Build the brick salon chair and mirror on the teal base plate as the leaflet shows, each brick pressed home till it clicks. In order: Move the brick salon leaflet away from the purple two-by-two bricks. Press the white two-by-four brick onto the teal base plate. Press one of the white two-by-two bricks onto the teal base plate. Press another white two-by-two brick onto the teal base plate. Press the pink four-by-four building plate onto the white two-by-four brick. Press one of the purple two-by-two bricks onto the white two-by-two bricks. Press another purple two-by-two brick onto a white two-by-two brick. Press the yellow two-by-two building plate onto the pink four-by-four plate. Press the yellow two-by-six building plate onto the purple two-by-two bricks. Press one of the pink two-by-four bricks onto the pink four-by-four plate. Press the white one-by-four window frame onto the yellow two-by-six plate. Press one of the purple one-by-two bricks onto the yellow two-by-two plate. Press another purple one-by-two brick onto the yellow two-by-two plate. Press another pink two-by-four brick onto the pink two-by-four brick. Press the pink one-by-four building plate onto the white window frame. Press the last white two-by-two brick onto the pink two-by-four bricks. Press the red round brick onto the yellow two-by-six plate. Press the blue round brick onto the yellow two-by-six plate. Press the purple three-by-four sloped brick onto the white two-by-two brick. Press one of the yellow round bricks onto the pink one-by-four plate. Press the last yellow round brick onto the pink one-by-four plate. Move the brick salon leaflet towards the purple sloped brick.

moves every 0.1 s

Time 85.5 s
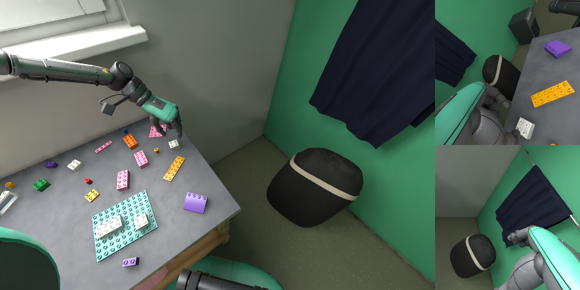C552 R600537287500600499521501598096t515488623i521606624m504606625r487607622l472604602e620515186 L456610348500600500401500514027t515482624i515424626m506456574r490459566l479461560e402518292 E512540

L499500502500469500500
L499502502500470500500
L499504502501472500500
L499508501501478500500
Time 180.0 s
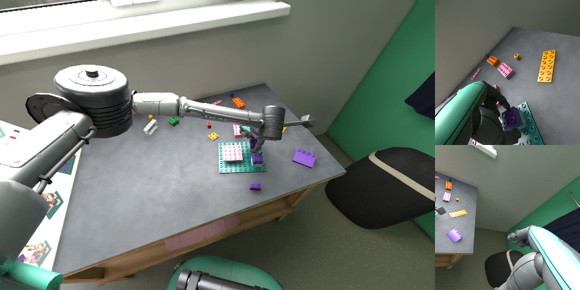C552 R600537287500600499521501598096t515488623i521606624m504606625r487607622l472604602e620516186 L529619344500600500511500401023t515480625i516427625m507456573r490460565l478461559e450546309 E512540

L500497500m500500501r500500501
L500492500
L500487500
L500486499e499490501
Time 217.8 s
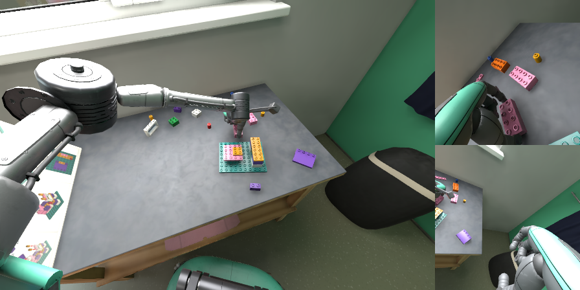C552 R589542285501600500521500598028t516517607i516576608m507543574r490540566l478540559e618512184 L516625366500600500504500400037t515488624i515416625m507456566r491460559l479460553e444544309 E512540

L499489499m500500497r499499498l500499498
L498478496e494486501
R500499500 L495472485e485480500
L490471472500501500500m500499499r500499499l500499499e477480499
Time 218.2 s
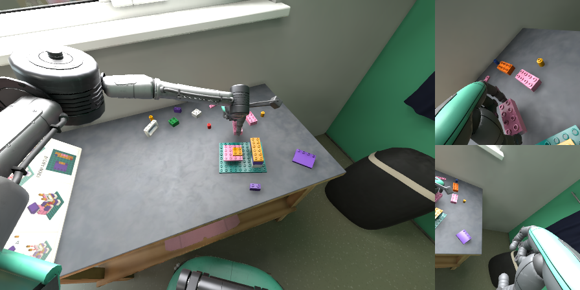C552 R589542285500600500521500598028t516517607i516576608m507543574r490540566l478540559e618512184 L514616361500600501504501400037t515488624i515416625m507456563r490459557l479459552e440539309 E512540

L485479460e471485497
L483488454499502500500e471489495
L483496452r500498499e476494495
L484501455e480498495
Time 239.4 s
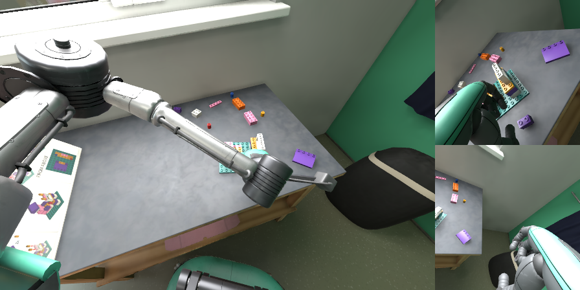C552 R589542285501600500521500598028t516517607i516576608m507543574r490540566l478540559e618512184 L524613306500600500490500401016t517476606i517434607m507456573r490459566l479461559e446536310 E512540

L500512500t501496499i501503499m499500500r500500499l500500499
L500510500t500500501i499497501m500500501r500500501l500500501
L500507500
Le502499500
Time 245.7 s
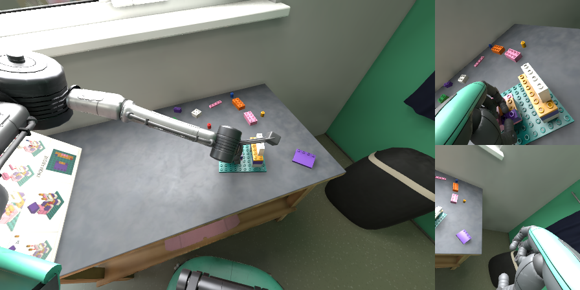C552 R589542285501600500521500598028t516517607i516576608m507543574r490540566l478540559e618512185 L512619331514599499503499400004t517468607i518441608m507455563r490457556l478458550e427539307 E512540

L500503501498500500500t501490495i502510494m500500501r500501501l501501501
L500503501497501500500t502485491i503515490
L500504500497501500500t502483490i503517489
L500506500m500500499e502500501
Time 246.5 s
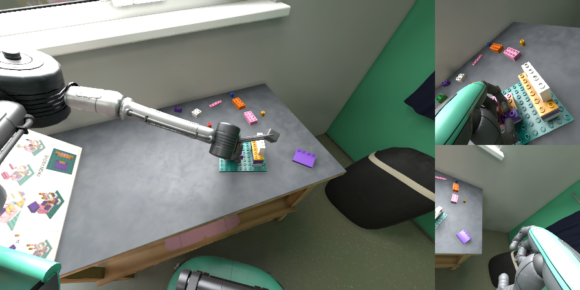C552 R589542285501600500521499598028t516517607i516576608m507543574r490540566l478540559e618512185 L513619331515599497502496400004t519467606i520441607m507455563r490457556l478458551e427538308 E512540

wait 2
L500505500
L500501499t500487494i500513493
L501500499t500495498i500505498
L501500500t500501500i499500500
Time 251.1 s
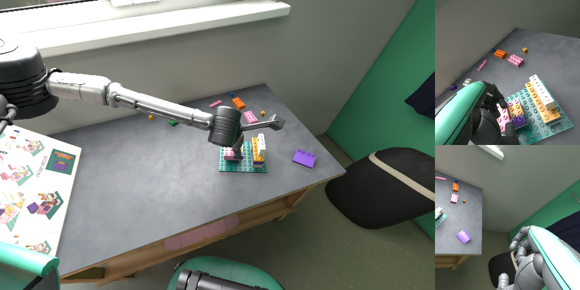C552 R589542285501600500521500598028t516517607i516576608m507543574r490540566l478540559e618512184 L512609330514599496502496400015t517474606i518432608m506457574r490460566l479461559e425532306 E512540

hold
hold
L495491506500501501500
L489483513500501502500
L478486525500502504500
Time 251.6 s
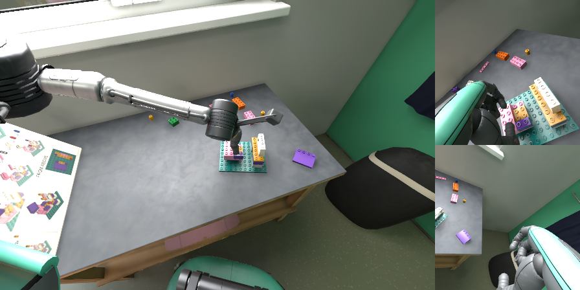C552 R589542285500600500521500598028t516517607i516576608m507543574r490540566l478540559e618512184 L511607332513599496501496400014t517474606i518432608m506457574r490460566l479461559e422531305 E512540

L468495535501504506500e481492492
L463501542501505507500e482494492
L462504543501504507500e483497492
L461505543501504507500e486500493
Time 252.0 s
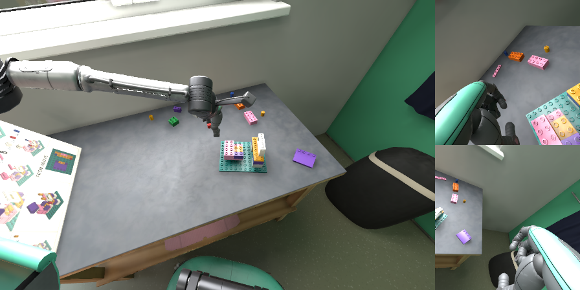C552 R589542285500600500521500598028t516517607i516576608m507543574r490540566l478540559e618512184 L495605350503600496495496400014t517474606i518432608m506457574r490460566l479461559e415528302 E512540

L461505543502505507500e490501495
L461505543502505507500e493503497
L461505544502504507500e496502498
L462505544502504507500e500502500
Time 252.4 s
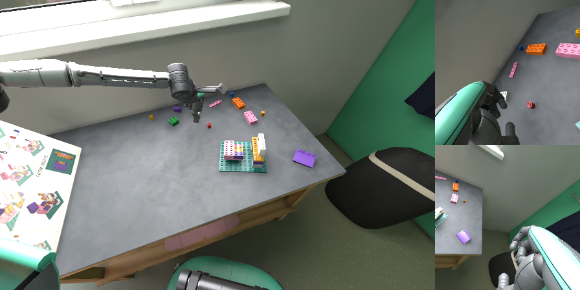C552 R589542285500600500521500598028t516517607i516576608m507543574r490540566l478540559e618512184 L477608369492600498489497401014t517474606i518432608m506457574r490460566l479461559e411529300 E512540

L462504543503505507500e502502501
L462506542503505507500
L462505543503504507500
L463507542503504507500
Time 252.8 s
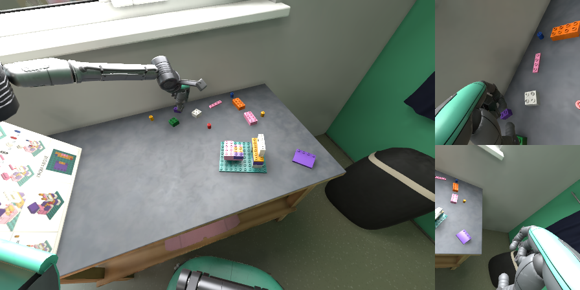C552 R589542285501600500521500598028t516517607i516576608m507543574r490540566l478540559e618512185 L460610388482598502482499402014t517474606i518432608m506457574r490460566l479461559e414531302 E512540

L466510538502504506500
L475515528502503505500
L485517517502502503500
L494512508
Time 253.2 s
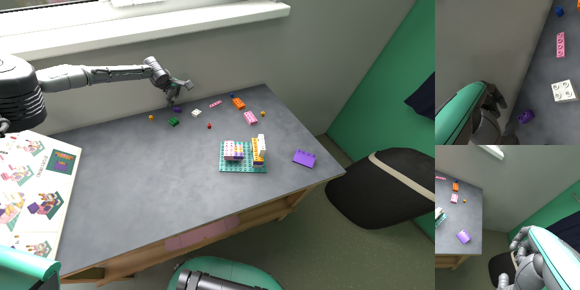C552 R589542285501600500521500598028t516517607i516576608m507543574r490540566l478540559e618512184 L448616401475597505478499402014t517474606i518432608m506457574r490460566l479461559e419538304 E512540

hold
hold
hold
L501511499e504502502
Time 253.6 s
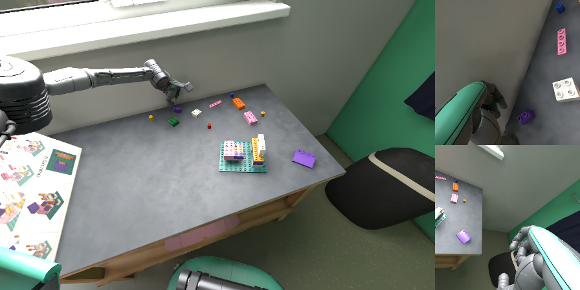C552 R589542285501600500521500598028t516517607i516576608m507543574r490540566l478540559e618512185 L448617402475597506478500403014t517474606i518432608m506457574r490460566l479461559e419538305 E512540

L502521499500501500500
L502524499
L501519500
L500511499
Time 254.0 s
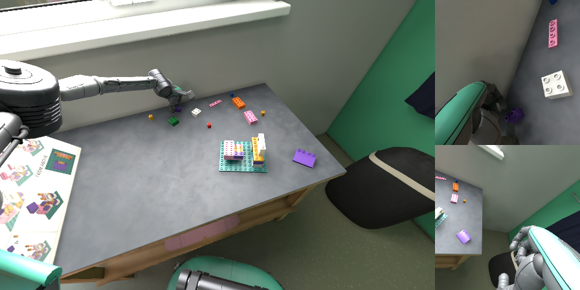C552 R589542285501600500521500598028t516517607i516576608m507543574r490540566l478540559e618512184 L448626401475597506477500403014t517474606i518432608m506457574r490460566l479461559e422542305 E512540

hold
hold
L500500500t500497500i500503500
Lt500495500i500505500
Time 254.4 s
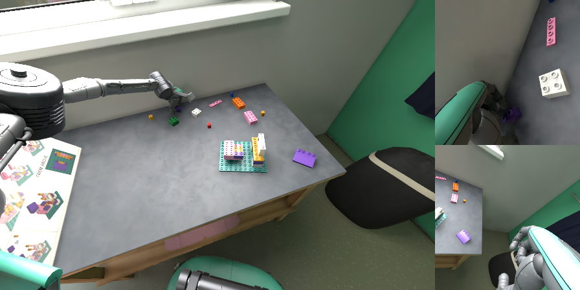C552 R589542285501600500521500598028t516517607i516576608m507543574r490540566l478540559e618512184 L449627401475597506477500403012t517472606i518434608m506457574r490460566l479461559e423543305 E512540

Li500505500
Li500505500
Li501505500
Lt500499500i501505500
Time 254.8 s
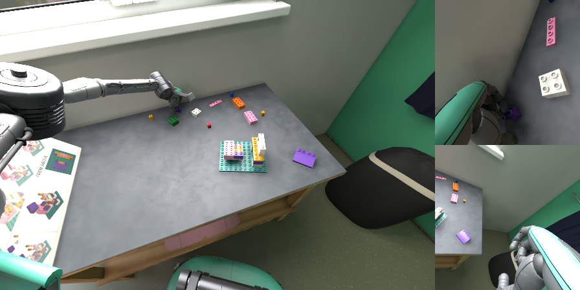C552 R589542285501600500521500598028t516517607i516576608m507543574r490540566l478540559e618512184 L449627401475597506477500403005t517469606i518440608m506457574r490460566l479461559e423543305 E512540

Lt500498500i501505500
Lt500497500i500503500
Lt500499499i500502499r500500499
Lt501497498i501504497m500500497r500500497l500500498
Lt501496497i501505496
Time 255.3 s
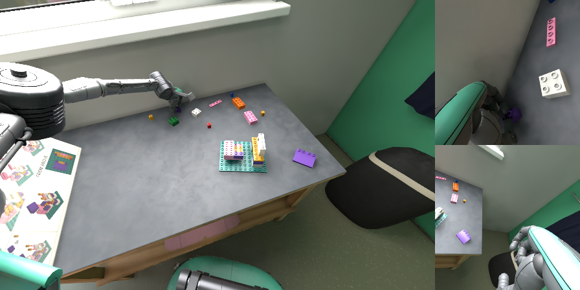C552 R589542285501600500521500598028t516517607i516576608m507543574r490540566l478540559e618512184 L449627401475597506477500403004t517468606i518441608m506457574r490460565l479461559e423543305 E512540

Lm500500497r500500497l501500497
Lt500495498i501507497m500500497r500500497
Lm500500497r500500497l501499498
Lm500500497r500500497l500500498
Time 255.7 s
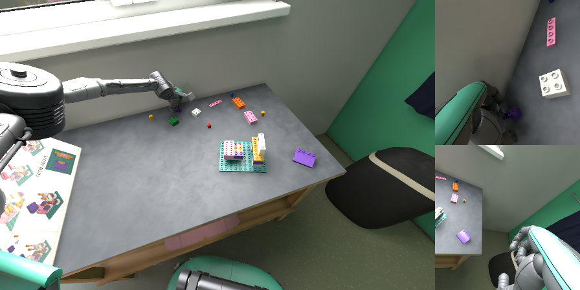C552 R589542285501600500521500598028t516517607i516576608m507543574r490540566l478540559e618512184 L449627401475597506477500403004t518467606i518441608m506457569r490460562l479460556e423543305 E512540

L500498500
L500489498500502500500m500500497r500500497l500500498
L499478496500505500500
L496473488500512500500m500500497r500499498l500499498
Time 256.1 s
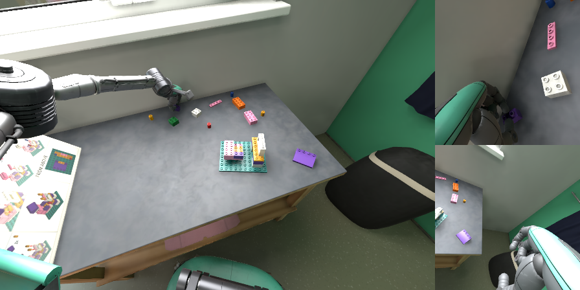C552 R589542285500600500521500598028t516517607i516576608m507543574r490540566l478540559e618512184 L449624400475597507475500403004t518468607i519442608m506456566r491460559l479460554e419540304 E512540

L494474479500519500500e465480484
L492480472500523500500
L492485469499525500500m500499498r499499499l500499499
L491491466499526499500
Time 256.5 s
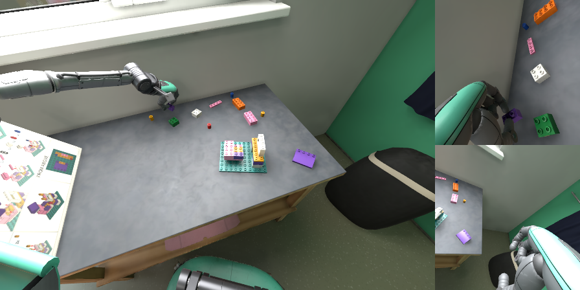C552 R590542285500600500521500598028t516517607i516576608m507543574r490540566l478540559e618512185 L446613390478596515445500417004t518468607i519442608m506456564r490459557l478459552e404534296 E512540

L491493466499527499500
L490495465499527500500m500499500r500499499
L491495465499527500500
L491495466499526499500
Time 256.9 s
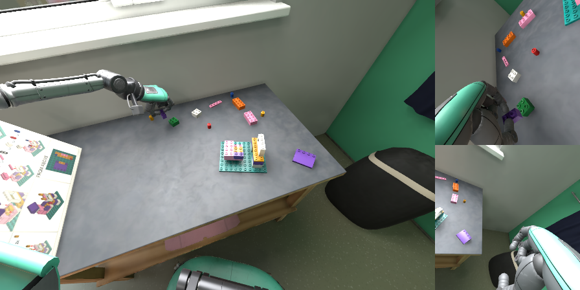C552 R589542285500600500521500598028t516517607i516576608m507543574r490540566l478540559e618512184 L442611376485596522417500445004t518468607i519442608m506455563r490458556l478458551e391535284 E512540

L490495466499526499500
L490495466499527499500
L491495466499527499500
L491495466499527499500
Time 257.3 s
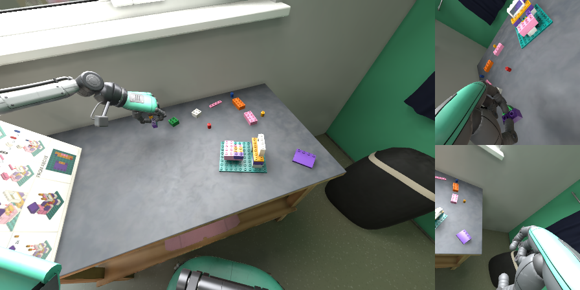C552 R589542285500600500521500598028t516517607i516576608m507543574r490540566l478540559e618512184 L438608361495596526402500481004t518468607i519442608m506455563r490458556l478458551e384537274 E512540

L490495466499527500500
L490495466499527500500
L490495466499526500500
L490496466499526500500
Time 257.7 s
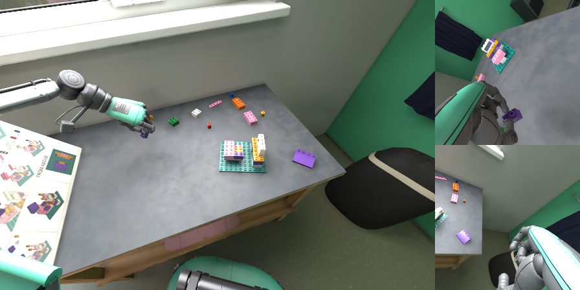C552 R589542285501600500521500598028t516517607i516576608m507543574r490540566l478540559e618512184 L435606347505596526402500520004t518468607i519442608m506455563r490458556l478458551e380537268 E512540

L490495467499527500500
L490495467499527500500
L490495467499527500500
L490495467499527500500
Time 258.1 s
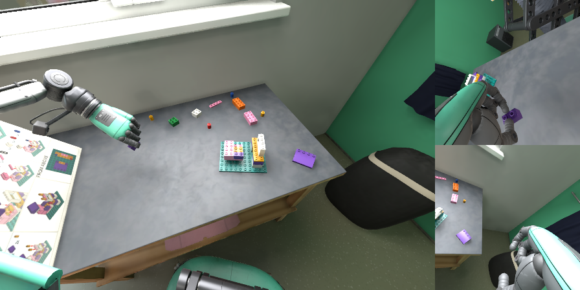C552 R589542285501600500521500598028t516517607i516576608m507543574r490540566l478540559e618512184 L431604332515596523417499557004t518468607i519442608m506455563r490458556l478458551e378537263 E512540

L490495467498526500500
L491495468498525500500
L491496470499524500500
L493497475499521500500
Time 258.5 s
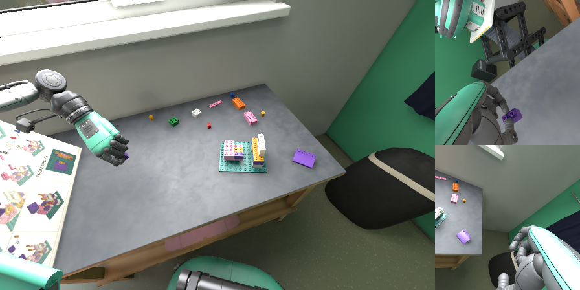C552 R589542285501600500521500598028t516517607i516576608m507543574r490540566l478540559e618512184 L427602319522596515444500583004t518468607i519442608m506455563r490458556l478458551e377537259 E512540

L495497481499515500500
L497499490499508501500
L499500496i501506497r500499499
L500500500499501500500t499497498i500504498r500499500
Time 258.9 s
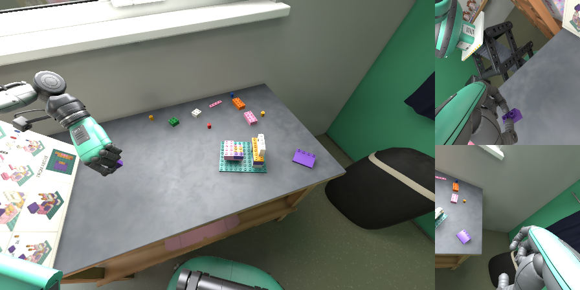C552 R589542285501600500521500598028t516517607i516576608m507543574r490540566l478540559e618512185 L426601313523597511456500590004t518468607i519442608m506455563r490457556l478458551e376536258 E512540

Lt499498498i500503498m500501502r500500502l501501501
Lm500501503r500501503l501501502
Li501504498m500501504 B500500499
Lr500501502l500500502 B502498493
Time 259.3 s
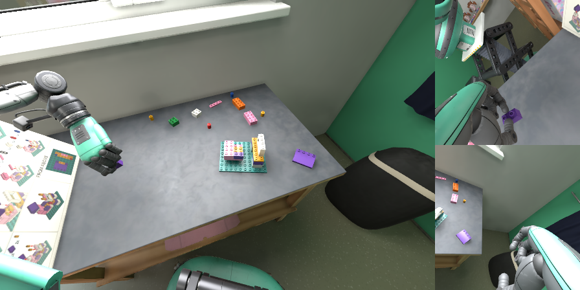C552 R589542285501600500521500598028t516517607i516576608m507543574r490540566l478540559e618512184 L426601313524597511457500590004t517467607i518441608m506456566r490458559l479459553e376537258 E512540

B506494480
B510489465
B514485452
B517482442
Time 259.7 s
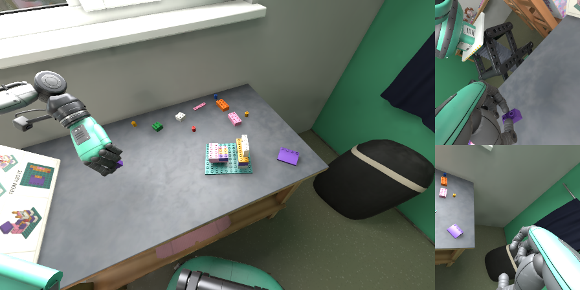C552 R590542285501600500521500598028t516517607i516576608m507543574r490540566l478540559e618512185 L426601313524597511457501590004t517467607i518441608m506456567r490459560l478459554e377537258 E512540

B518479434
B519478429
B520477427
B520478429
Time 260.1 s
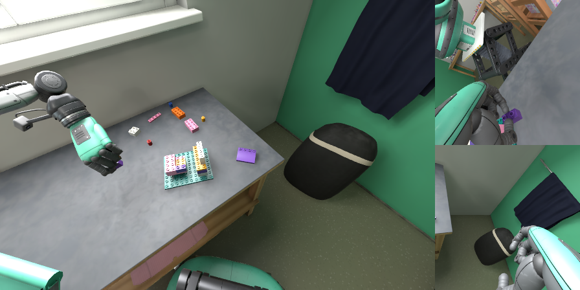C552 R589542285501600500521500598028t516517607i516576608m507543574r490540566l478540559e618512184 L426601313524597511457501590004t517467607i518441608m506456567r490459560l478459554e376537258 E512540

B518479433
B516482441
L499499498 B514485451
B510489463
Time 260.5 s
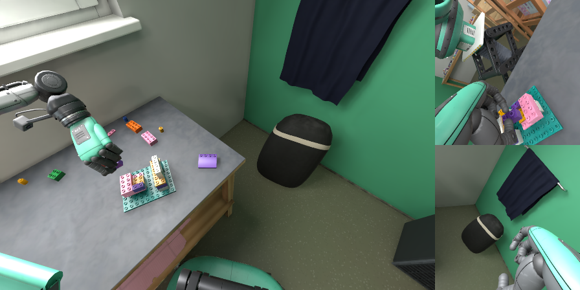C552 R589542285500600500521500598028t516517607i516576608m507543574r490540566l478540559e617512184 L426601313523597511457501590004t517467607i518441608m506456567r490459560l478459554e376536258 E512540

B506493477
hold
hold
hold
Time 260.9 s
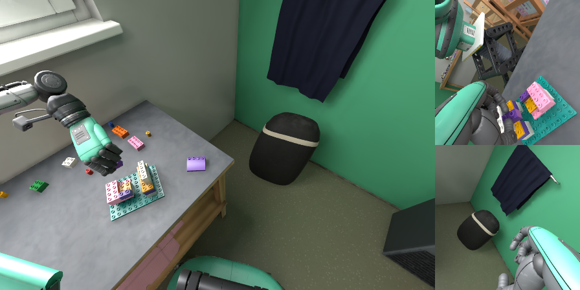C552 R589542285500600500521500598028t516517607i516576608m507543574r490540566l478540559e618512184 L426601313523597511457501590004t517467607i518441608m506456567r490459560l478459554e376537258 E512540

hold
hold
hold
hold
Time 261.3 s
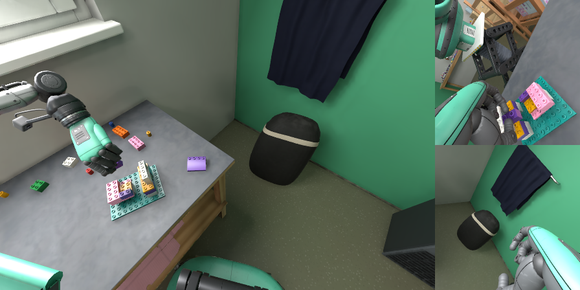C552 R589542285500600500521500598028t516517607i516576608m507543574r490540566l478540559e618512184 L426601313523597511457501590004t517467607i518441608m506456567r490459560l478459554e376537258 E512540

hold
L499514499
L499529498
L498535498
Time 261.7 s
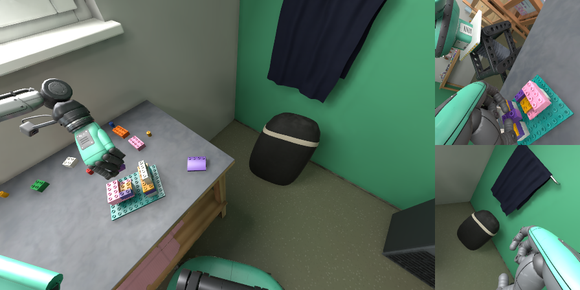C552 R589542285501600500521500598028t516517607i516576608m507543574r490540566l478540559e618512185 L425607313524597510457501590004t517467607i518441608m506456567r490459560l478459554e377537259 E512540

L498532498t500498498
L499519498501500500500t500497498i500505498
L500506499m500500499r500500499l500500499
Lt500498499i501504498
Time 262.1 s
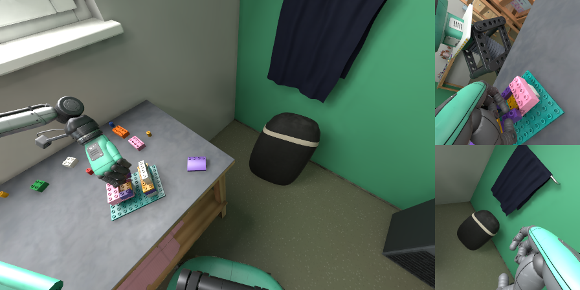C552 R589542285501600500521500598028t516517607i516576608m507543574r490540566l478540559e618512184 L425616312524597511457500590004t517467607i518441609m506456567r490459560l478459554e377538260 E512540

Ll501500500
Lm500500501r500500501
L499500499500499500500
L500501497500498499500
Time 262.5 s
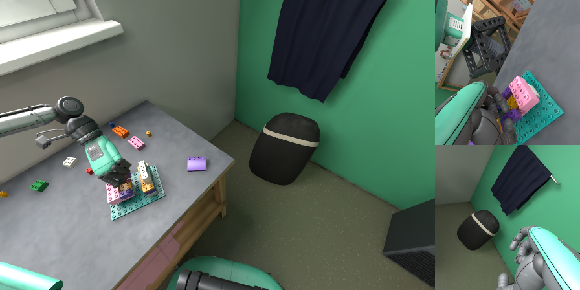C552 R589542285501600500521500598028t516517607i516576608m507543574r490540566l478540559e618512184 L425616312523597511456500590004t517467607i519441608m506456567r490459560l479459554e377538260 E512540

L500502495
L500502495500498499500
L500502496
L500502496500498499500
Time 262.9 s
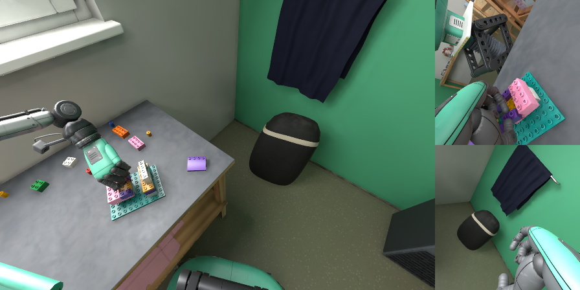C552 R589542285501600500521500598028t516517607i516576608m507543574r490540566l478540559e618512185 L425617310524596512454501589004t517467607i519441608m506456567r490459560l479459554e376538258 E512540

L500503497
L500504499
hold
hold
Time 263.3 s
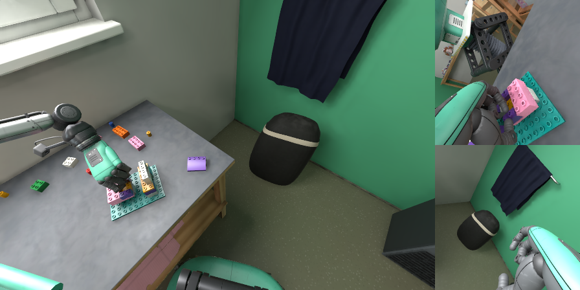C552 R589542285501600500521500598028t516517607i516576608m507543574r490540566l478540559e618512185 L425618310525596512453501588004t517467607i519441608m506456567r490459560l479459554e376538258 E512540

Lt500497498
Li500505498m500500499r500500499
Lt501496497i501506497m500500498r499499498l500500499
L500500500t501495497m500500497l500499498
L500499499i501507497r500499498
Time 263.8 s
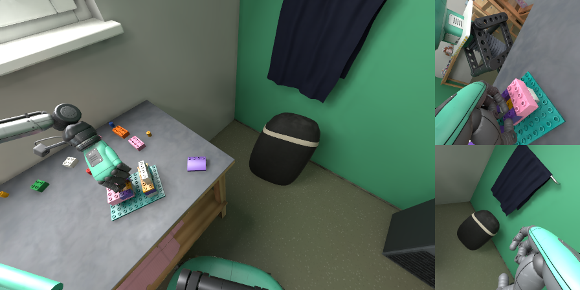C552 R589542285501600500521500598028t516517607i516576608m507543574r490540566l478540559e618512185 L425618310525596512453501588004t517467607i519441608m506456565r490458558l479459553e376538258 E512540

Lm500499498r500499498l500499498
L500500500
L500501500m500499499
L500502499
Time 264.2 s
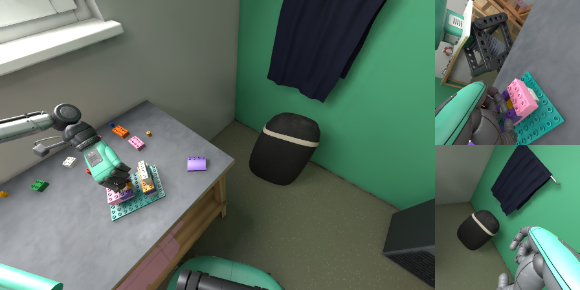C552 R589542285501600500521500598028t516517607i516576608m507543574r490540566l478540559e618512185 L425618310525596512453501588004t517467607i518441609m506455563r490457557l478458551e376538258 E512540

hold
hold
L500502500501500501500t501493497i502509495
L500502500503499502500t502488494i503514492m500501501l500501501
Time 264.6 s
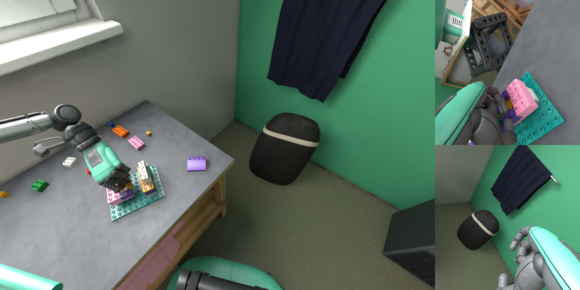C552 R589542285501600500521500598028t516517607i516576608m507543574r490540566l478540559e618512185 L425619309524596513453500588004t517467607i518441609m506455563r490457556l478458551e376538258 E512540

L501504500t502484491i504517489
L500505500t502483490m500500499l501500500
L500506500l500499499
L500507499r500500499
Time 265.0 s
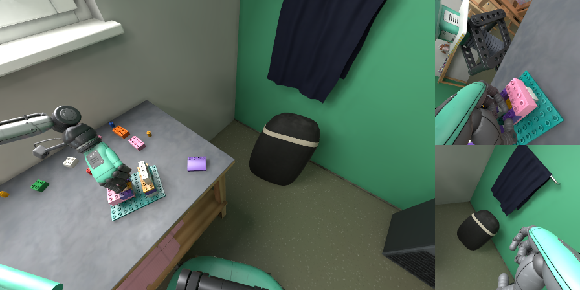C552 R589542285501600500521500598028t516517607i516576608m507543574r490540566l478540559e618512185 L425619310523596516452497588004t517467607i518441608m506455563r490457557l478458551e376538257 E512540

L500508499
hold
hold
hold
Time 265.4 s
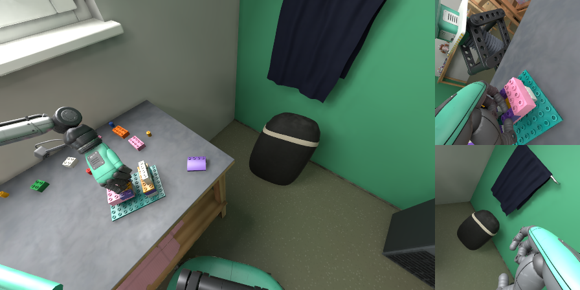C552 R589542285500600500521500598028t516517607i516576608m507543574r490540566l478540559e618512185 L425620310523596516452497588004t517467606i518441608m506455563r490457556l478458551e376538257 E512540

hold
L500502500
L500500500t502487493i503514492
L500499500t500496498i501505498
Lt500501500i500499500
Lt500502500
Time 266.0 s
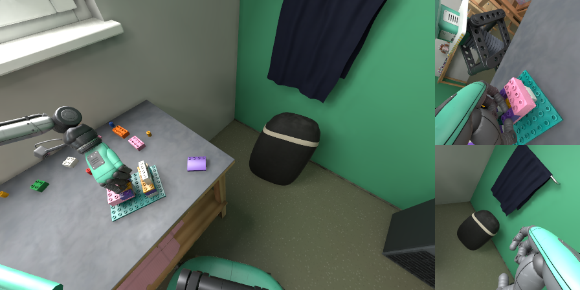C552 R589542285501600500521500598028t516517607i516576608m507543574r490540566l478540559e618512184 L425620309523596515452498588005t517468606i518440609m506455563r490457556l478458551e376538257 E512540

Lt500503500i500498500
Li500498500
hold
L500499500t500499500i499498499m500501504r500501504l501502502
L500498500m500501506l500501502
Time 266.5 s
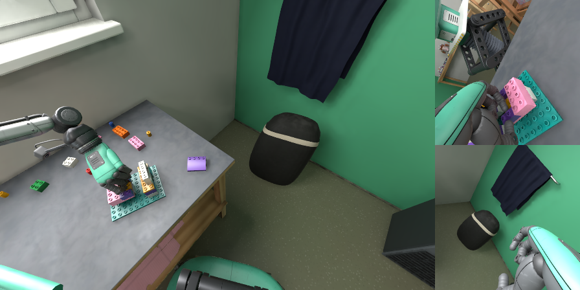C552 R589542285501600500521500598028t516517607i516576608m507543574r490540566l478540559e618512184 L425620309523596515452498588008t517470606i518438608m506455563r490457557l478458551e376538257 E512540

L500495500i500499499m500500506r500502507l500501504
L500493500m500500506l500501503
L500492500m500500505r500499503l501502504
L500493500m500501504r500500502l501501503
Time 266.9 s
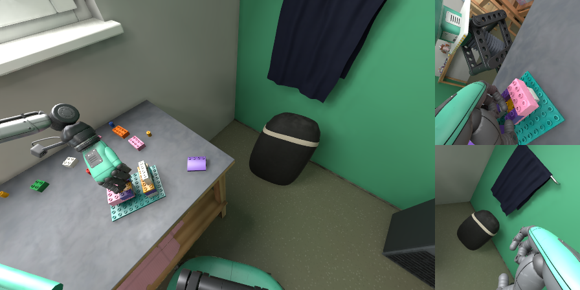C552 R589542285501600500521500598028t516517607i516576608m507543574r490540566l478540559e618512184 L425617309523596515452498588008t517469606i518437608m506456571r490459563l478460556e376537256 E512540

L500496500m500500502r500500502l501501503
Lm500500502
Lr500501501l500500502
Lt500495500i500505500r500501501
hold
